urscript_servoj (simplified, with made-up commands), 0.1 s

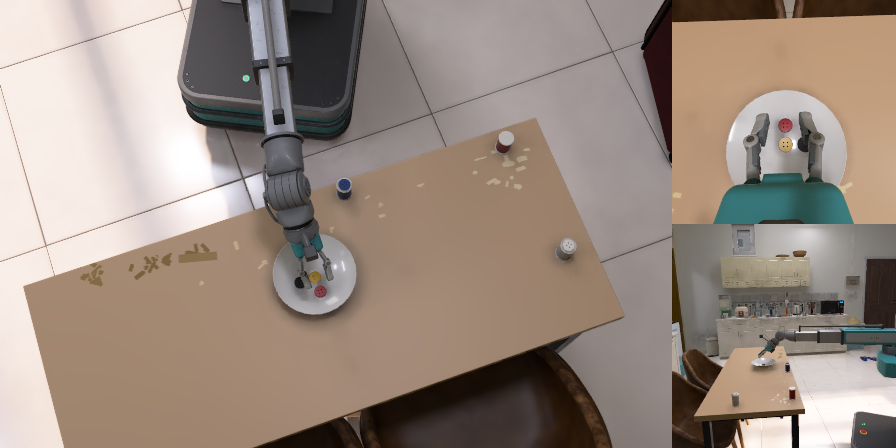R joints -14 130 125 16 -43 158, 890 255 832, 66 37 -65, 49 -87 0, 33. Torso joints 460. Camera 1360 360 2656, -31 -4 -95, -13 99 -1
servoj([-0.2524, 0.130, 0.125, 0.2839, -0.7481, 2.7624])
rq_move(133)
set_torso([0.460])

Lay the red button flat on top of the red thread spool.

servoj([-0.2525, 0.130, 0.125, 0.2826, -0.7504, 2.7631])
set_torso([0.435])
